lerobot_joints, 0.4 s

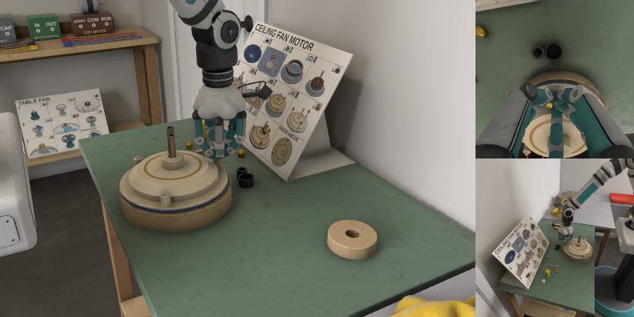R joints -17 27 113 0 39 168, 527 138 88, 1 0 -100, -88 -48 -1, 1, tips 0 -9 143, 4 -1 141, 2 5 142, -3 11 144, -7 -10 144. Torso joints 661. Base. Camera 197 -640 511, 38 80 -46, 90 -43 -1
{"j1.pos": -16.6, "j2.pos": 26.6, "j3.pos": 113.4, "j4.pos": -0.3, "j5.pos": 39.4, "j6.pos": 168.1, "grip.pos": 1, "thumb_x.pos": 0.0, "thumb_y.pos": -8.5, "thumb_z.pos": 143.3, "index_x.pos": 3.6, "index_y.pos": -1.4, "index_z.pos": 140.6, "middle_x.pos": 2.4, "middle_y.pos": 5.3, "middle_z.pos": 141.9, "ring_x.pos": -3.4, "ring_y.pos": 10.7, "ring_z.pos": 144.2, "little_x.pos": -6.9, "little_y.pos": -10.4, "little_z.pos": 143.6, "t1.pos": 660.9, "forward.pos": 0.0, "left.pos": 0.0, "turn_left.pos": 0.0}

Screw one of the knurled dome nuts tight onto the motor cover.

{"j1.pos": -16.9, "j2.pos": 24.4, "j3.pos": 113.7, "j4.pos": 0.1, "j5.pos": 41.6, "j6.pos": 167.7, "grip.pos": 15, "thumb_x.pos": 0.0, "thumb_y.pos": -23.8, "thumb_z.pos": 146.4, "index_x.pos": 22.8, "index_y.pos": -7.5, "index_z.pos": 145.8, "middle_x.pos": 14.5, "middle_y.pos": 19.3, "middle_z.pos": 146.0, "ring_x.pos": -13.3, "ring_y.pos": 19.8, "ring_z.pos": 146.2, "little_x.pos": -21.0, "little_y.pos": -11.6, "little_z.pos": 145.6, "t1.pos": 661.1, "forward.pos": -0.2, "left.pos": 0.3, "turn_left.pos": 0.1}
